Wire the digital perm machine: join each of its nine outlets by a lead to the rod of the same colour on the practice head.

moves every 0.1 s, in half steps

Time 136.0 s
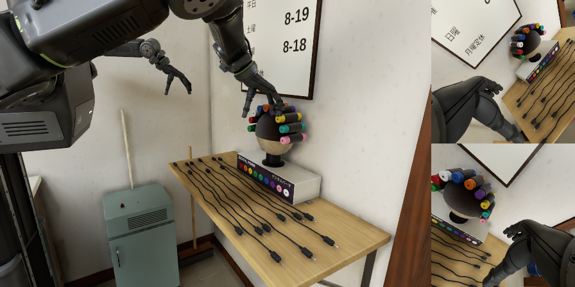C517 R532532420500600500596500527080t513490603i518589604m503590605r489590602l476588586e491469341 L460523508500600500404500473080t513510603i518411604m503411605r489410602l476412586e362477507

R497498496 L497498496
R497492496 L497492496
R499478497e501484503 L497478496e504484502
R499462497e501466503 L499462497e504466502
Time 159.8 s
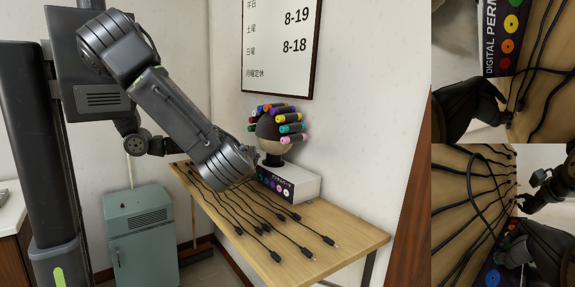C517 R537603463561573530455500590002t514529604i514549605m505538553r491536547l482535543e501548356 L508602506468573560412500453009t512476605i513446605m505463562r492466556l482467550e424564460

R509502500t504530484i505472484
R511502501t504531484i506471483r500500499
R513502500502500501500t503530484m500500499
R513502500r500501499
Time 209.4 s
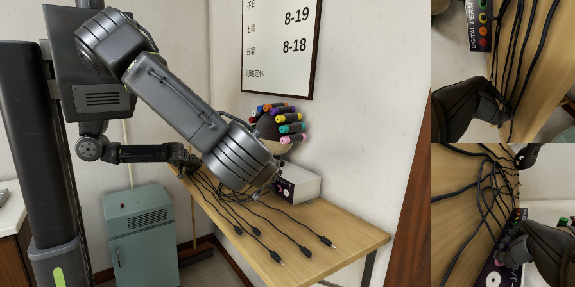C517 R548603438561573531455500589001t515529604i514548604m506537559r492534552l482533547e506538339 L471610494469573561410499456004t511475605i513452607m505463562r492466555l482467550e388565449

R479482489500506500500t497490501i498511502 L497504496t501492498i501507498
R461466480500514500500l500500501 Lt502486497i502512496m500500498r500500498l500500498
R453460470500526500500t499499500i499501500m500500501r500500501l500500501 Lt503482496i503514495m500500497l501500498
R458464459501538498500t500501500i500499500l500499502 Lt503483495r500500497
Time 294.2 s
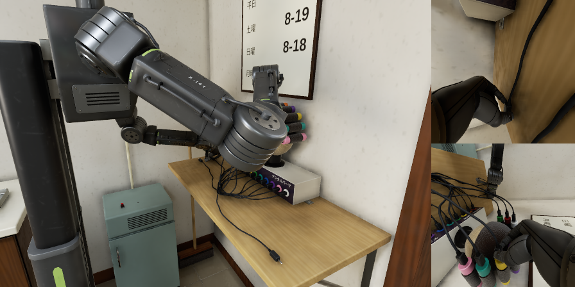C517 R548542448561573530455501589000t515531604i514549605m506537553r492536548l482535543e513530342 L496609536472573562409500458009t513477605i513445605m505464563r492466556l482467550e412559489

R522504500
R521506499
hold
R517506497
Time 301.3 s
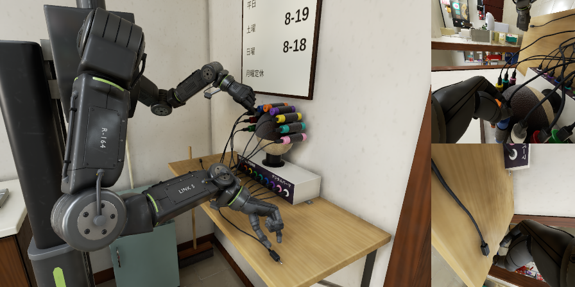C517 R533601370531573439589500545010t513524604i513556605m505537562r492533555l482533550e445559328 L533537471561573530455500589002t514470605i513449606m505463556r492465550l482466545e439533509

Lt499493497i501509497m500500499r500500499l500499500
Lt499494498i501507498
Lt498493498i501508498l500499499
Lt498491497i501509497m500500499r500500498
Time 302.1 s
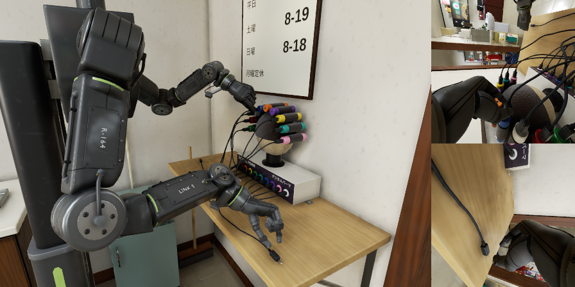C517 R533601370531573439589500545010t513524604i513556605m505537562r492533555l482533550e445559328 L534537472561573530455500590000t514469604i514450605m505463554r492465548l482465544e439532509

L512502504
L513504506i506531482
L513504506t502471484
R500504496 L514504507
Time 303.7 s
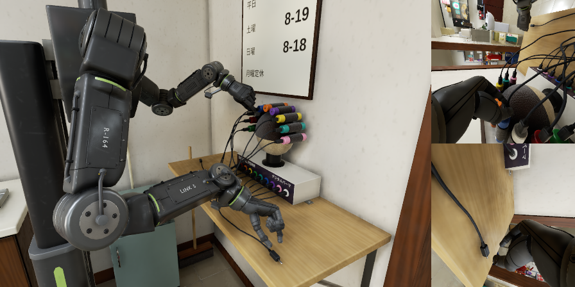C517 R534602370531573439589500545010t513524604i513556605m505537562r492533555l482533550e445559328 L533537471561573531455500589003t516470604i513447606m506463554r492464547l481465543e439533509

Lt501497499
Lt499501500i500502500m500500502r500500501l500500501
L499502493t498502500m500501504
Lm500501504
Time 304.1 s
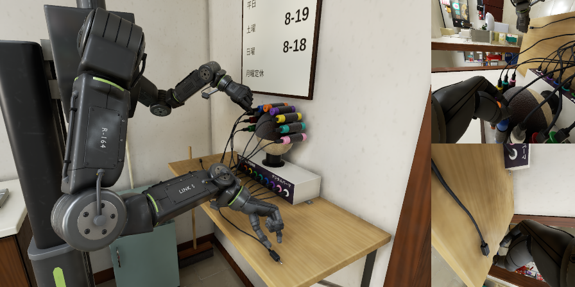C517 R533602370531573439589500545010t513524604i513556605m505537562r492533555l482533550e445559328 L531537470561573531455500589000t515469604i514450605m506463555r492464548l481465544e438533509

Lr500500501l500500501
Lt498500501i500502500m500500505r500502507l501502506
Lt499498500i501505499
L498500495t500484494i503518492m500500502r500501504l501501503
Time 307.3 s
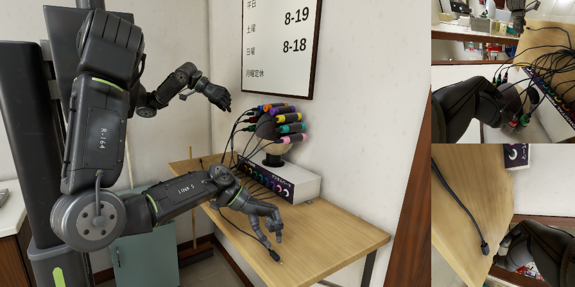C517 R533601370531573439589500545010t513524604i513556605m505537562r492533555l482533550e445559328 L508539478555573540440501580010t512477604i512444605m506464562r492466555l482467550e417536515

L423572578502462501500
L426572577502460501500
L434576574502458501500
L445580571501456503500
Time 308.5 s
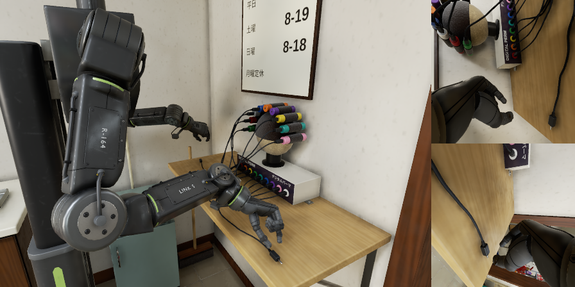C517 R533602370531573439589500545010t513524604i513556605m505537562r492533555l482533550e445559328 L484581519508573567401500512010t512477604i512445605m506464562r492466555l482467550e384546504

L480588559502454501500
L481588553502458501500
L485582535502470501500
L490570515
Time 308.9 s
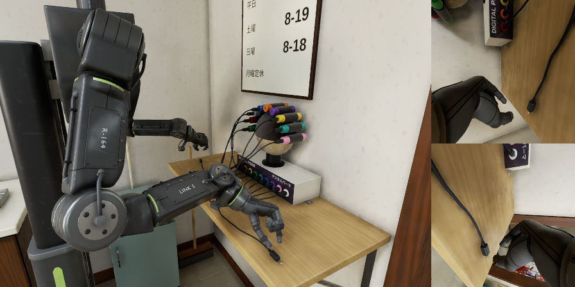C517 R533602370531573439589500545010t513524604i513556605m505537562r492533555l482533550e445559328 L481596529491573568401500487010t512477604i512445605m506464562r492466555l482467550e386553496

L496544503500494500500
L497522496
hold
hold
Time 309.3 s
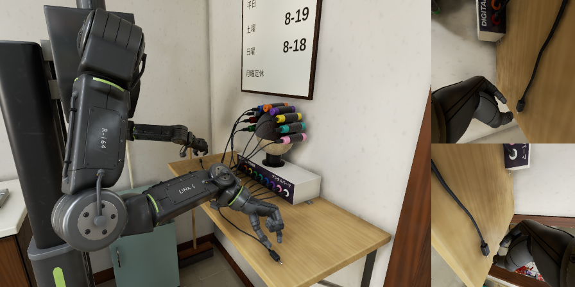C517 R533602370531573439589500545010t513524604i513556605m505537562r492533555l482533550e445559328 L480602530489573567401500484010t512477604i512445605m506464562r492466555l482467550e386555494

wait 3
L499500497
L500498500
hold
L499500497
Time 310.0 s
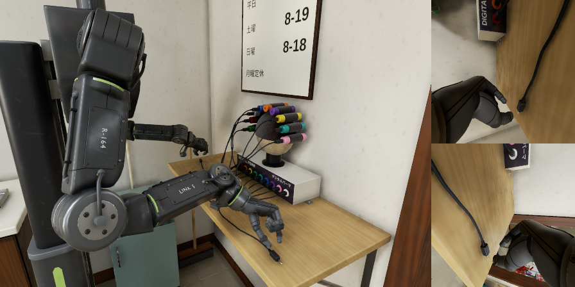C517 R533602370531573439589500545010t513524604i513556605m505537562r492533555l482533550e445559328 L480602530489573567401500484010t512477604i512445605m506464562r492466555l482467550e387555494

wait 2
L497512492
L497522492
L497530492
L497532492
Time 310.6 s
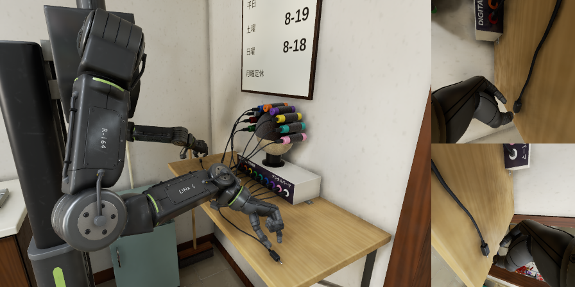C517 R533602370531573439589500545010t513524604i513556605m505537562r492533555l482533550e445559328 L480605530489573567401500484010t512477604i512445605m506464562r492466555l482467550e387555493

L499530493
L498526495
hold
L498508495
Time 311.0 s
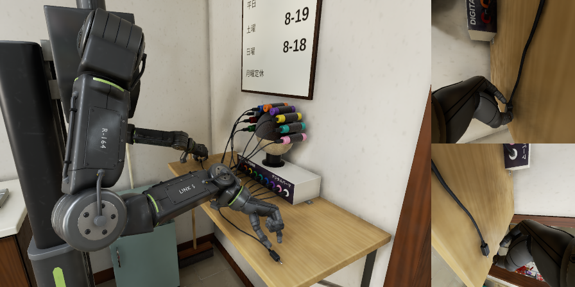C517 R533602370531573439589500545010t513524604i513556605m505537562r492533555l482533550e445559328 L480609530489573567401500484010t512477604i512445605m506464562r492466555l482467550e388556491

hold
hold
hold
L499502497t500499500i500502500
L499504497t500496500i500505500
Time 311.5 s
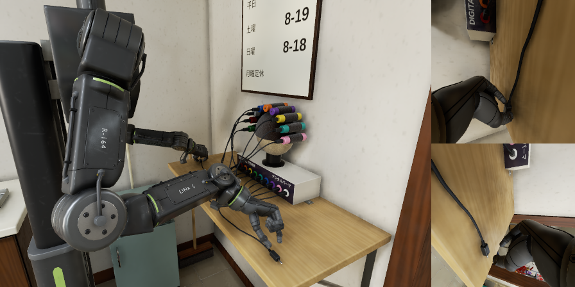C517 R533602370531573439589500545010t513524604i513556605m505537562r492533555l482533550e445559328 L480609530489573567401500484009t512476604i513446605m506464562r492466555l482467550e388557491

hold
Lt500496500i500505500
Lt500497500i500505500
Lt501500500i500501500
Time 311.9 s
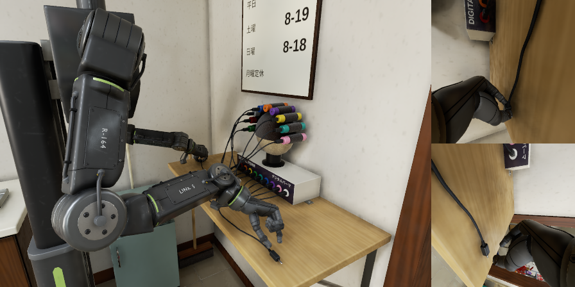C517 R533602370531573439589500545010t513524604i513556605m505537562r492533555l482533550e445559328 L480610530489573567401500484004t512473604i513450606m506464562r492466555l482467550e388557491

Lt501496499i501505498
Lt501492497i502509496m500500498r500500498l500500498
Lt501489497i502511496m500500497
L498496495r500500497l501500498
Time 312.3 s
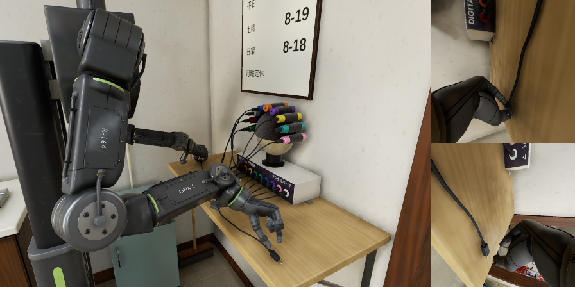C517 R533602370531573439589500545010t513524604i513556605m505537562r492533555l482533550e445559328 L480610530489573567401500484002t513472604i514451605m506464560r492466554l482467548e388557491

L498480495500504500500t501489497m500500497l501499498
L498460495500508500500m500500497r500500498
L498434490500514500500r500500498l500500498
L500416482502522501500m500500497r500500498l500500498
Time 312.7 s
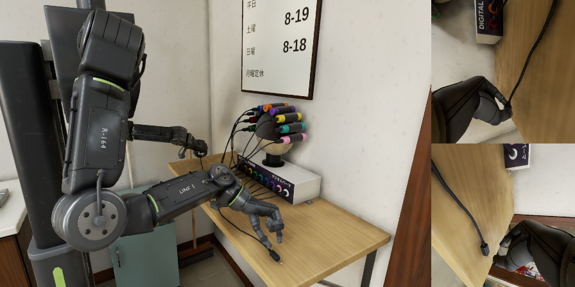C517 R533602370531573439589500545010t513524604i513556605m505537562r492533555l482533550e445559328 L480601529493573568401500490002t513472604i514451605m506464557r492466552l482467546e386554494

L505406462502530501500
L511406443500538500500m500500497r500500498l500500498
L516412427500542500500
L517420421499544502500
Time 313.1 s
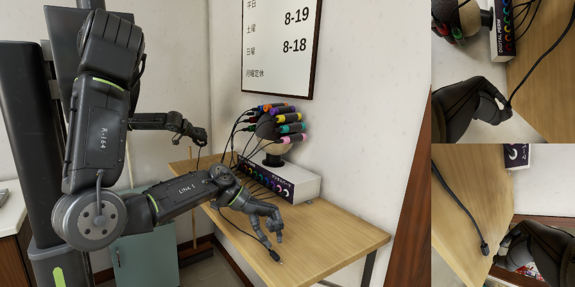C517 R533602370531573439589500545010t513524604i513556605m505537562r492533555l482533550e445559328 L483585520509573568401500512002t513472604i514451605m506463554r492466549l482467544e382547502

L519424420501544503500m500499499r500499498l500499499
L520426419500544500500
L520426419500544500500
L521426417500544500500
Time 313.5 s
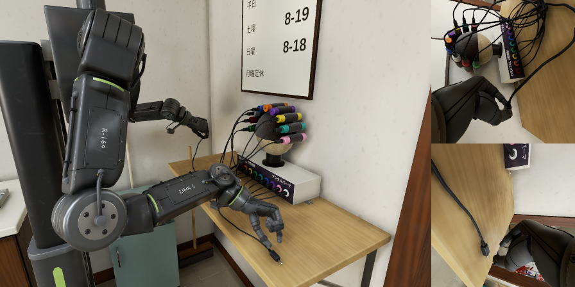C517 R533602370531573439589500545010t513524604i513556605m505537562r492533555l482533550e445559328 L487571507526573563407500538002t513472604i514451605m506463553r492466548l482466543e383542509

L522424415500546500500
L523426413500546500500
L530428408500544500500
L535432401499540502500r500499499l500499499
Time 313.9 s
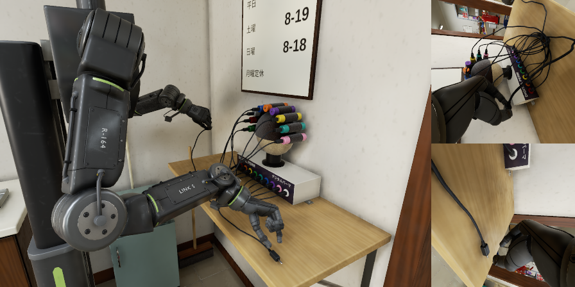C517 R533602370531573439589500545010t513524604i513556605m505537562r492533555l482533550e445559328 L492558492542573555421500561002t513472604i514451605m506463553r492466548l482466543e390538514

L543436396499536502500
L544440393500534500500
L546442393500534500500
L547444392500534500500
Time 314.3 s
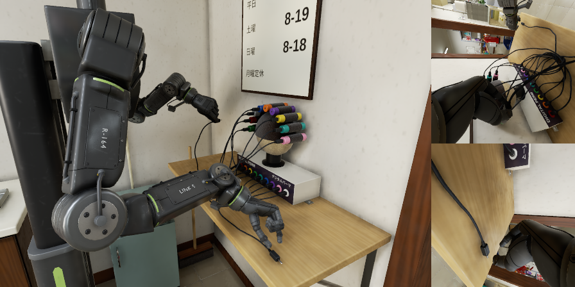C517 R533602370531573439589500545010t513524604i513556605m505537562r492533555l482533550e445559328 L500547475552573545435500576002t513472604i514451605m506462553r492465547l482465542e408542513

L552446394500532500500e601476499
L561450399500530500500e605452509
L576460410500526500500e600440509
L590470422500522500500e591450496
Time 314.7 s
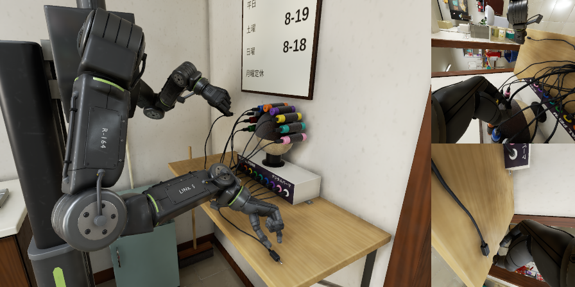C517 R533602370531573439589500545010t513524604i513556605m505537562r492533555l482533550e445559328 L512538458559573536448500586002t513472604i514451605m506462553r492465547l482465542e431537510

L602480439499516502500
L610488454499514502500
L605498478
L591504496
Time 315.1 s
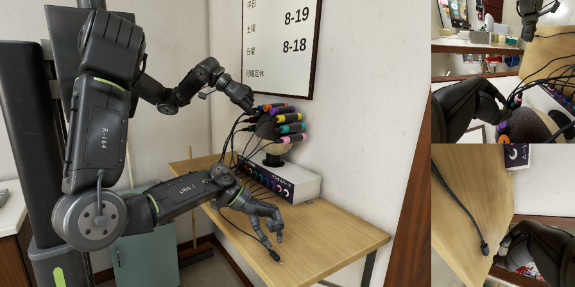C517 R533602370531573439589500545010t513524604i513556605m505537562r492533555l482533550e445559328 L531536451560574531455499589002t513472604i514451605m506462553r492465547l482465542e447531503

L569508510
L548506511499500497500
L526506506
hold
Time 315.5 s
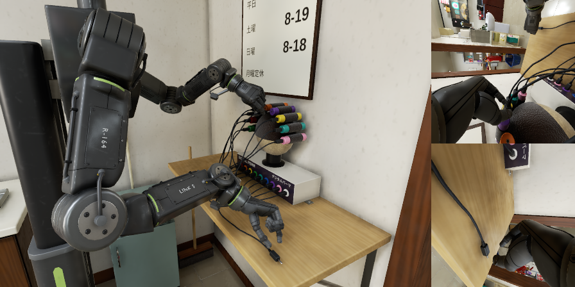C517 R533602370531573439589500545010t513524604i513556605m505537562r492533555l482533550e445559328 L539536453561573531455500589002t513472604i514451605m506462553r492465547l482465542e451530501

hold
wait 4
L497504492
hold
hold
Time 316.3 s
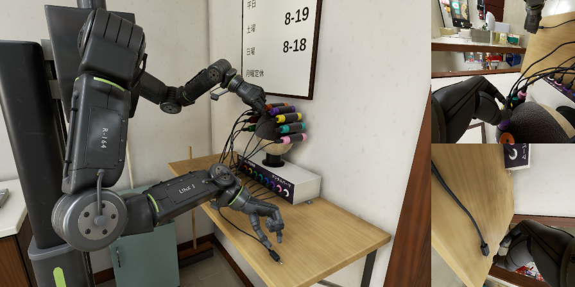C517 R533602370531573439589500545010t513524604i513556605m505537562r492533555l482533550e445559328 L539537453561573531455500589002t513472604i514451605m506462553r492465547l482465542e451530501

hold
R497514496500504500500 L502504496
R497524496500508500500 L504504496
R496532498500508500500 L508504497
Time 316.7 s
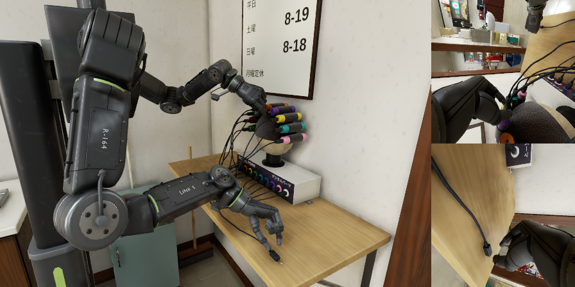C517 R533604370529573438590500543010t513524604i513556605m505537562r492533555l482533550e445560329 L540537454561573531455500589002t513472604i514451605m506462553r492465547l482465542e451530501

R496534498500506500500 L508502497
R497532496 L507502499
R498528495 L507500499
R498518495 L507500499
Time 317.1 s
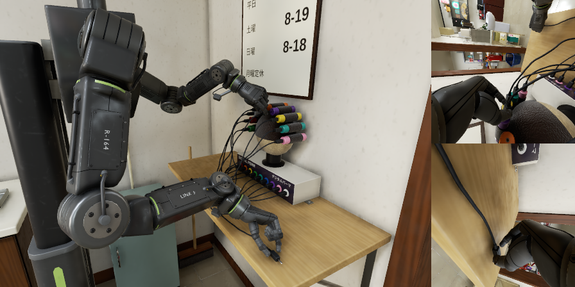C517 R533609370528573437591500541010t513524604i513556605m505537562r492533555l482533550e445561331 L542537454561573531455500589002t513472604i514451605m506462553r492465547l482465542e452529501

L508498497
hold
hold
L504504497
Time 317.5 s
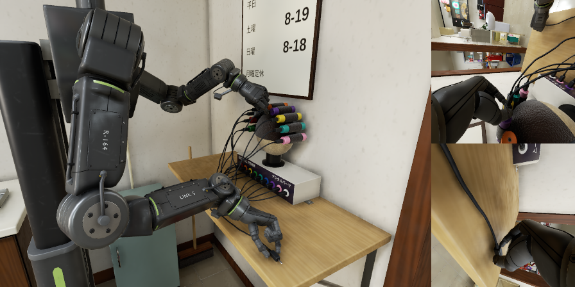C517 R533609370528573437591500541010t513524604i513556605m505537562r492533555l482533550e445561332 L542536454561573531455500589002t514472604i514451605m506462553r492465547l482465542e452529501

hold
hold
L504504500t500486495i502513495r499499500l500500501
L508504502t501476489i504522489r499499501
L511504505t503470484i506529484
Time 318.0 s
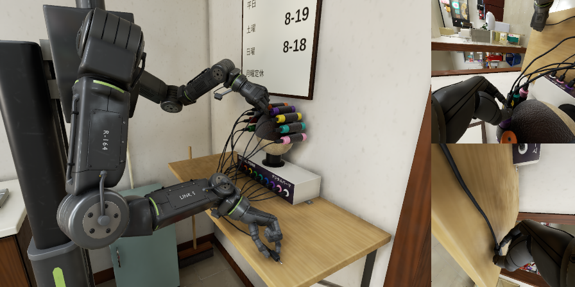C517 R533609370528573437591500541010t513524604i513556605m505537562r492533555l482533550e445561332 L543537455561573530455500589001t514471604i514451605m506462553r491464547l481465543e452529501

L513504506t502470484i506529483
L513504506i506530483r500500499
L514504507
L516506508l500500499
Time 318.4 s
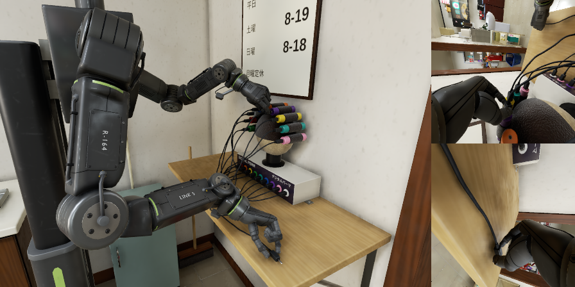C517 R533609370528573438591500541010t513524604i513556605m505537562r492533555l482533550e445561332 L544536455561573530456500590000t515470603i514451605m506462553r491464547l481465543e453528501

R501506498 L518506509
L517506511
hold
L513508509
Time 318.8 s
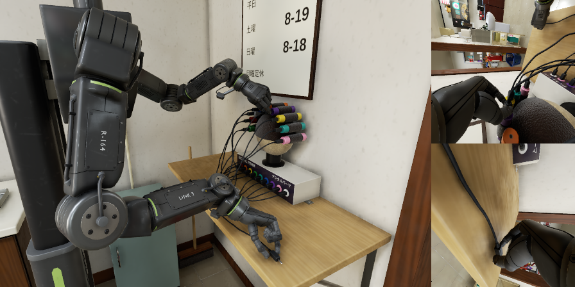C517 R532609369528573438591500541010t513524604i513556605m505537562r492533555l482533550e445561332 L544536456561573530456500590000t517469603i514450605m506462553r491464547l481465542e453528501

hold
hold
L504506502t499485494i502517493
L497506496t500501500i500501500
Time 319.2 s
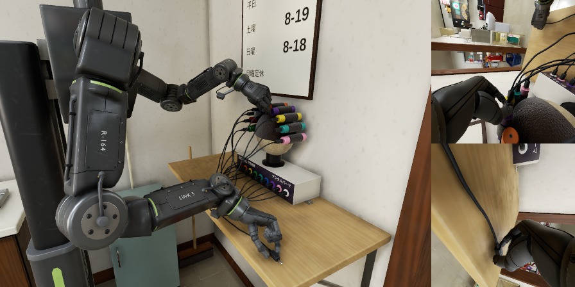C517 R533609370528573438591500541010t513524604i513556605m505537562r492533555l482533550e445561332 L544536456561573530456500590000t518469603i513450605m506462553r491464547l481465542e453528501

L494506495i501500500
L490506493
L482506487t500499500
L473504482t495502501i500505499m499501509r500502508l501502507
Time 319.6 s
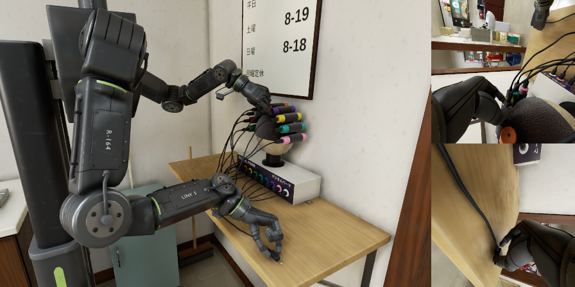C517 R533609370528573437591500541010t513524604i513556605m505537562r492533555l482533550e445561332 L544537456561573531455500589003t518471603i514447606m506462553r491464547l481465542e452529501

L470504479t496493498i501514495m499501508r500502507
L473502482t498483494i503522491m500500504r500501504l501501504
Lt502477491i504522490m500500497r500499498l500499498
L492504489t501486495i502514494m500500497r500500498l501500498
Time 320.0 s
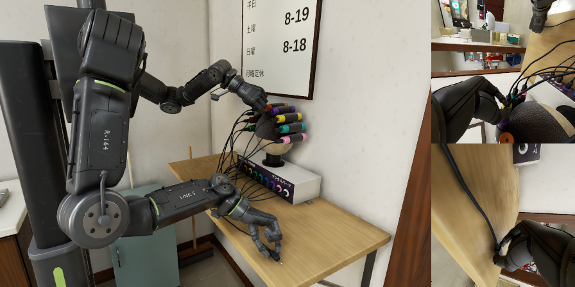C517 R533609370528573437591500541010t513524604i513556605m505537562r492533555l482533550e445561331 L540537454561573531455500589000t513468603i515455604m505463559r491466552l482466547e451530501

Lm500500497r500500498l501500498
Lt502491497i502511496m500500497r500500498l500500498
Lt502496499i501506498
Li501505498m500499498r500499498
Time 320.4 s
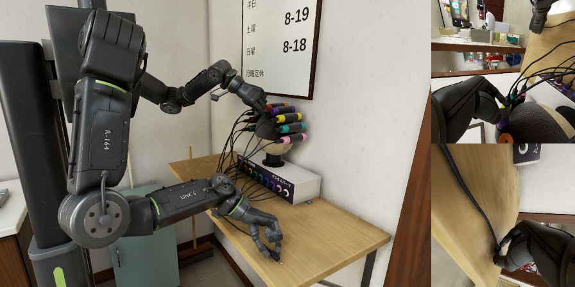C517 R533609370528573437591500541010t513524604i513556605m505537562r492533555l482533550e445561332 L540537454561573531455500589000t512468603i515455605m505463555r491466550l482466545e451530501

Li500506498m500500501r500499500
L499502493t502494498i501507498m500500502r500500501l501500501
L500502496t501495499i500505499m500500503r500500502l501500502
L504502497i501505498
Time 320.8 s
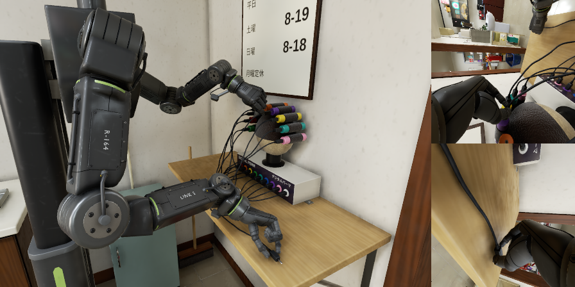C517 R533609370528573437591500541010t513524604i513556605m505537562r492533555l482533550e445561332 L540537453561573531455500589000t512469604i514455605m505463557r492465550l482466546e451530501

L507502499i501506498
L511500501t501494498
L514500503m500500499
L515500505
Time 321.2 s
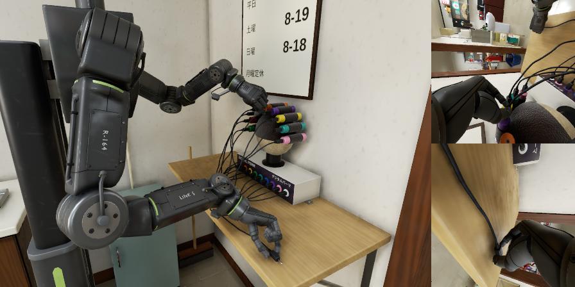C517 R533609370528573438591500541010t513524604i513556605m505537562r492533555l482533550e445561332 L540537454561573530455500590000t514469604i514456605m505463557r492465551l482466546e451529501

L519502507
L521504508t499492498i500506498r500500499l500500499
L522504511t500491497i501507497
L523506512t499490497i501508497
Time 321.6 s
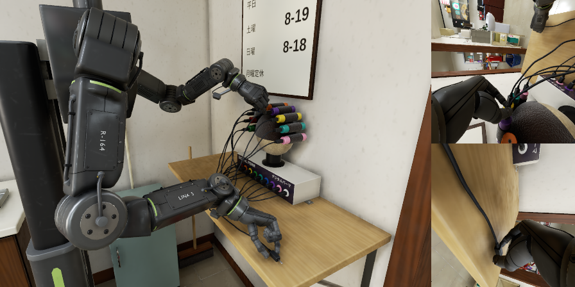C517 R532609369528573438591500541010t513524604i513556605m505537562r492533555l482533550e445561332 L542536454561573530456500590000t515469604i514457604m505463557r492465550l482466545e452529501

L522506513t499488496i501509496m500500499r500500499
Lt499487496i501510496r500500499l500500499
Lt500486495i502512495m500500498r500499498l500499499
hold
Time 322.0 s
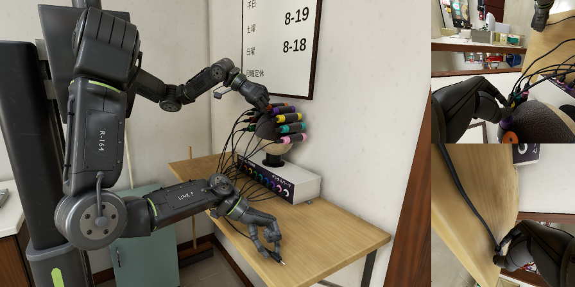C517 R532609369528573438591500541010t513524604i513556605m505537562r492533555l482533550e445561332 L542536454561573530456500590000t516468604i516456605m505463555r492465549l482466544e453528501

L516510508t500485494i502513494m500500498r500499498l500499499
Rt500502500i500498500 Lt497487495
R502506496t500504500i500496500 L506510501t496492497i498509496m500500501r500501501l500501501
R502508496t500504500i500496500 L500506496t495501500i496499499m500500505r500502503l501501503
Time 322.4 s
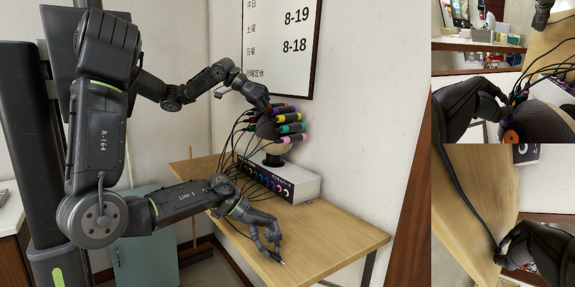C517 R533609370528573438591500541006t513526604i513553605m505537562r492533555l482533550e445561332 L542536455561573530455500589000t518468604i517455605m505463554r492465548l482466544e453528501

Rt500504500i500495500 L496504494t494508501i495491500m500501508r500502506l501502505
Rt500504500i501495500 L492500494t495509501i496489501r500500504l500501503
Rt500499500i501495500 L470492488t496509501i497488501m500500504r500500503
Rt501503499i501497499 L445484480i497488501r500500502l500500501
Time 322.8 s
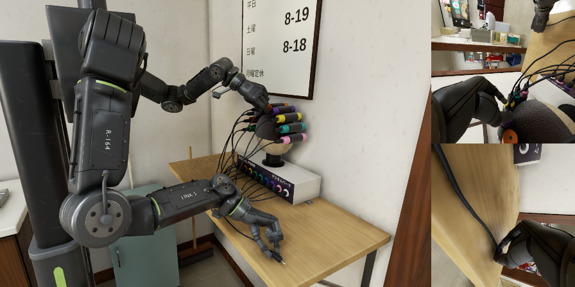C517 R533610370528573437591500541004t512526605i513550606m505537562r492533555l482533550e445561332 L540535454561573531455500589010t512477605i513445605m505464562r492466553l482467548e452529501

Rt501508497i501494497m500499499r500501499l500500499 L414484484502498501500t500501500i499496500
Rt502513496i502490496m500500497r500500497l501500498 L395490499502496501500i500501500r500500502l500500501
Rt501510497i501491497 L391510531502492501500l500500501
R497498496m500500497l501500498 L397530558500488500500
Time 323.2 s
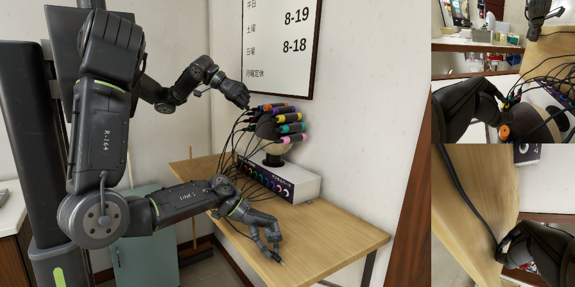C517 R533610370528573438591500541002t513529604i513550605m505537559r492534553l483533548e445561331 L523534457560573533452500588011t512477605i513444605m505463562r492466555l482467549e444531507

R499480497502496501500m500500497r500500498l500500498 L406544576501486503500
R498458499502490501500t501505499i501494498r500500498l500500498 L413550582501486503500i500501500
R497432501500480500500t500504499i500496499m500500497r500500498l500500498 L414550583501486503500
R495414506500472500500r499501499l500501499 L413550582502486501500
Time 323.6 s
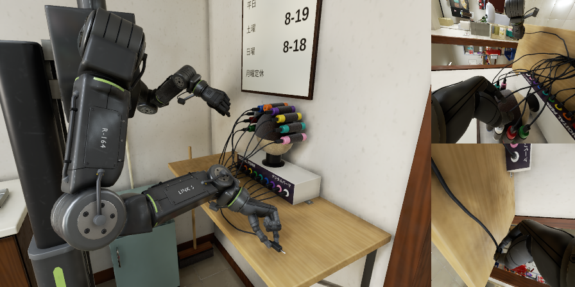C517 R533601371533573440588500548003t513528604i513550605m505537556r492533550l483533546e445559328 L507542472557573537445501583010t513477605i513445605m505463562r492466556l482467550e421533517

R490410520500464500500i501495499e537488474 L411550581502486501500
R489416535500458500500t500506498i501493498r499501499l500501499 L413550582501484503500
R489428546500454500500t501507498i501492497m500500499 L414552580501482503500
R489434550500454500500t501509498i501491497m500500498r500501498l500501498 L414554578501478503500
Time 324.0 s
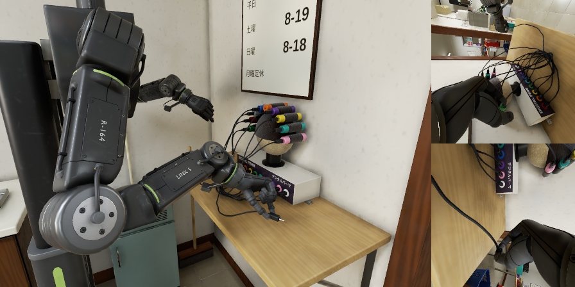C517 R532585379547573451572500569002t513528604i513549605m505537555r491534549l482534545e449554318 L491551489553573543436501577010t513477605i513445605m505463562r492466556l482467550e395524524

R490438551500454500500t501510497 L415556567504470502500
R489438550500454500500t501511496i502490496m500501498 L418558558503462504500
R489438550502454501500r500501499l500501499 L421560548501458503500
R490438551502454501500t501511497i502488496r500501499 L425558543501456503500
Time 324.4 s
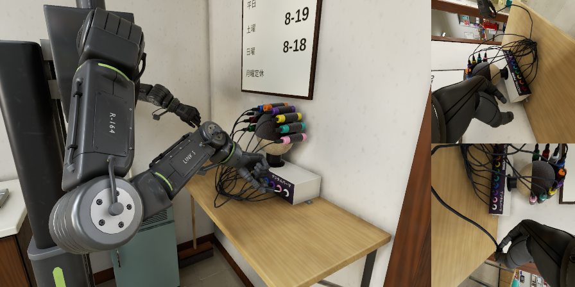C517 R530573390559573466550501587002t513529604i514550605m505538553r492536548l482535543e457550313 L477560501541573554420500560010t513477605i513445605m505463562r492466556l482467550e378513525

R491438549502454501500 L429560539502456501500
R491438549501454498500 L436560535502458501500
R491438549501454498500 L454564524502470501500
R489438553502456501500 L472560511502484501500
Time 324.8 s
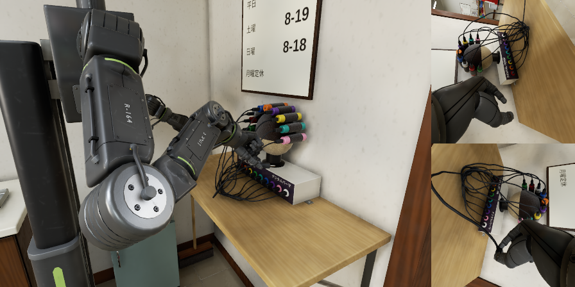C517 R528562401567573484523501597002t513529604i513549605m505538553r492536547l482535543e469545311 L467570507528573562409500541010t513477605i513445605m505463562r492466556l482467550e373510523

R488436561502456501500 L488542501
R484434573502454501500
R479434583502452501500 L498508495
R473432591502452501500e621502611
